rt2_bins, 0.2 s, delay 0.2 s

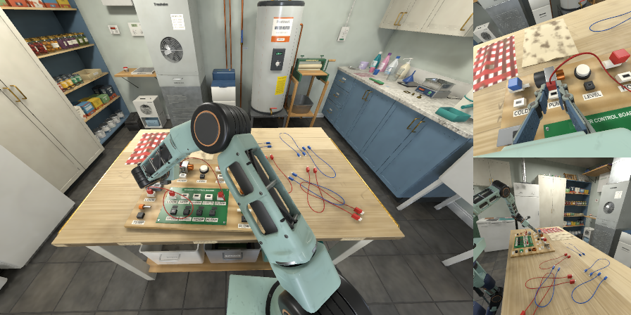R 527 459 100, 74 2 -68, 3 -100 0, 21. Base. Camera 3 140 679, 73 5 -68, 6 -100 0

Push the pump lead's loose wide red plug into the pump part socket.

0 128 128 128 128 128 128 255 128 128 128
